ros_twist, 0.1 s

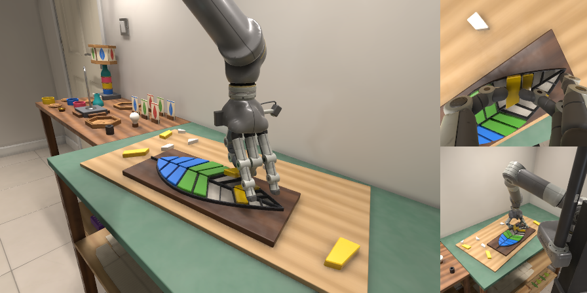R 577 177 68, 8 -5 -100, 5 -100 5, 19, tips 0 -23 159, 30 100 175, 0 20 160, -30 108 170. Base. Camera 356 -275 339, 31 87 -39, 95 -31 6

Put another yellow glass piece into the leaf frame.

twist: {linear: {x: -0.020, y: -0.018, z: -0.008}, angular: {x: 0.01, y: 0.00, z: 0.11}}
gripper: {position: 0.005}
thumb: {thumb_x: 0.000, thumb_y: 0.000, thumb_z: 0.000}
index: {index_x: 0.000, index_y: 0.000, index_z: 0.000}
middle: {middle_x: 0.000, middle_y: 0.000, middle_z: 0.000}
ring: {ring_x: 0.000, ring_y: 0.000, ring_z: 0.000}
cmd_vel: {linear: {x: 0.000, y: 0.000}, angular: {z: 0.00}}
